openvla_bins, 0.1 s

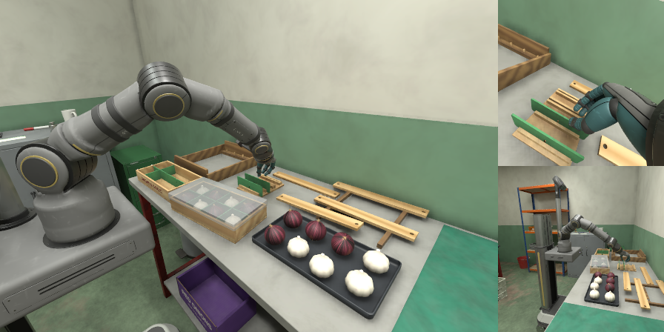R 49 27 881, -25 73 63, 73 -28 62, 13, tips 13 27 104, 18 52 105, 3 52 105. Base. Camera 1204, -4 -92 -38

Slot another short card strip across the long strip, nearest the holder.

128 130 130 128 128 128 40 128 128 128 128 128 128 128 128 128 128 128 128
